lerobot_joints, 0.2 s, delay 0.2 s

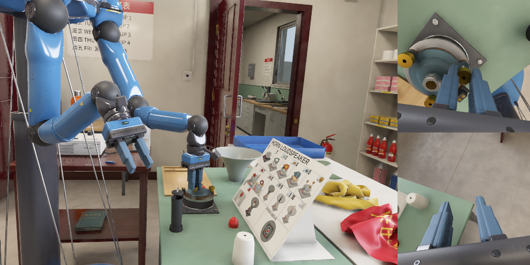R joints 25 -12 135 -10 -78 -160, 431 -421 276, 57 -45 -69, -69 -71 -11, 35. L joints -32 29 63 0 -91 168, 528 -60 100, 0 0 -100, -69 -73 0, 19. Torso joints 747. Base. Camera 641 -1115 493, -10 98 -18, 99 11 5
{"right_j1.pos": 25.2, "right_j2.pos": -11.9, "right_j3.pos": 134.9, "right_j4.pos": -9.5, "right_j5.pos": -77.7, "right_j6.pos": -160.2, "right_grip.pos": 38, "left_j1.pos": -31.7, "left_j2.pos": 28.8, "left_j3.pos": 62.8, "left_j4.pos": -0.2, "left_j5.pos": -91.4, "left_j6.pos": 168.4, "left_grip.pos": 21, "t1.pos": 747.4, "forward.pos": 0.0, "left.pos": 0.0, "turn_left.pos": 0.0}

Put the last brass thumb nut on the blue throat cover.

{"right_j1.pos": 25.2, "right_j2.pos": -11.9, "right_j3.pos": 134.9, "right_j4.pos": -9.6, "right_j5.pos": -77.7, "right_j6.pos": -160.2, "right_grip.pos": 38, "left_j1.pos": -31.6, "left_j2.pos": 28.7, "left_j3.pos": 62.4, "left_j4.pos": -0.2, "left_j5.pos": -90.9, "left_j6.pos": 168.3, "left_grip.pos": 10, "t1.pos": 747.4, "forward.pos": 0.0, "left.pos": 0.1, "turn_left.pos": 0.0}
